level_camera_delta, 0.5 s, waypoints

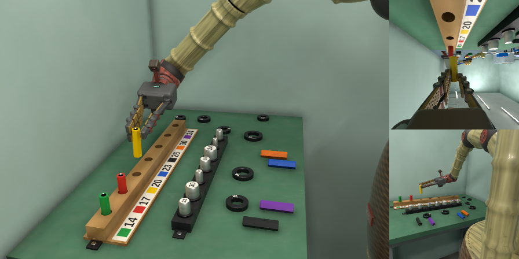R -138 321 743, -22 24 -95, 98 4 -22, 20. Camera 1268, -1 40 92, 100 3 0

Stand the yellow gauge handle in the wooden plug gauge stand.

R492533506495505498494
